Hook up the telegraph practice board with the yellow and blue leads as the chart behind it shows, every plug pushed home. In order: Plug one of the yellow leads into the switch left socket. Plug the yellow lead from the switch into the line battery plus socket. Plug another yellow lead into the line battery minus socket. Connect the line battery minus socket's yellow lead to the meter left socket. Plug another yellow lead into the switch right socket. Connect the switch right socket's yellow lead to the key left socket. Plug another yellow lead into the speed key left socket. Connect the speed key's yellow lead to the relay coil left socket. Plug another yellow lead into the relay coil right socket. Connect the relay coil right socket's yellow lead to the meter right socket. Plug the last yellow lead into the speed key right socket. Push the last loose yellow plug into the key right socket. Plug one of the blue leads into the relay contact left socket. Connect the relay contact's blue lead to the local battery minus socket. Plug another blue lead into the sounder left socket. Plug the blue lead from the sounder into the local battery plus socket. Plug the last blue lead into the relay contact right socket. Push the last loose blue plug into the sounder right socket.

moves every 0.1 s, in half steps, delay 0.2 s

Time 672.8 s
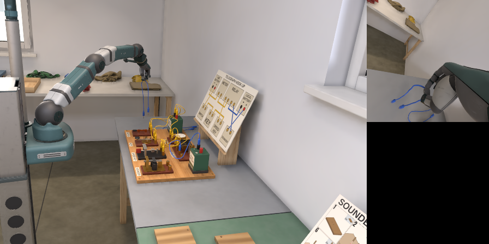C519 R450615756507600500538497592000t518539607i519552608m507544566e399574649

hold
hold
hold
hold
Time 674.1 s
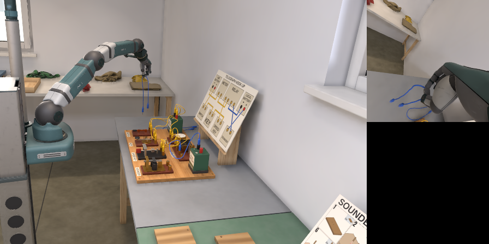C519 R451606751505600501542497591000t518539607i519552608m507544566e398569646

R525414411503518505500
R530430392503520505500
R535450381502522504500
R538472374502524504500
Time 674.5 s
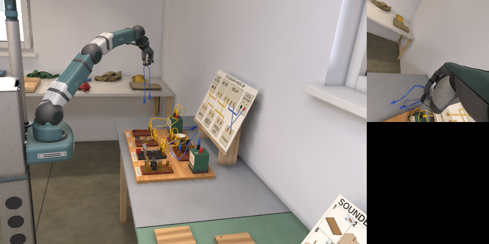C519 R455586737502600502552497585000t518539607i519552608m507544566e398559636

R541486371502524504500t500505497i501495497m500500499
R540492369499524503500t500506497m500501498
R541496371499526503500i501494497m500501498
R543498370501528502500t501507496m500501498
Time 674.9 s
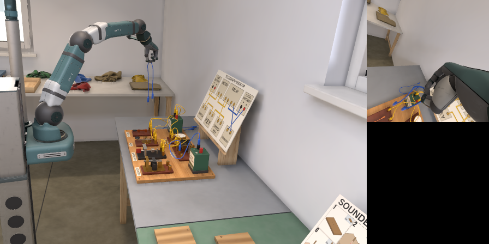C519 R463579710500600505566497575000t518539607i519552608m507544566e391544616

R543500370501528502500i502493496
R543502370501530502500m500500499
R543504370502530504500i500494496
R543506370501532502500
